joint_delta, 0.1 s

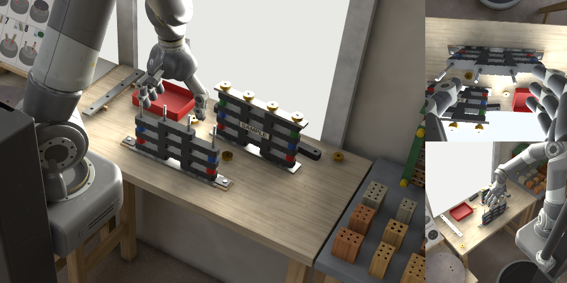R joints 34 16 42 130 -30 37 -81, 486 31 1042, 13 1 -99, -7 100 0, 113, tips 0 -69 176, 30 67 178, 0 67 178, -30 67 178. Torso joints 847. Base. Camera -554 -716 1975, 66 40 -63, 56 -83 6

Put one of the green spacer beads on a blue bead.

R502499503497504508493501t500499500i500500500m500500500r500501500 B500500500
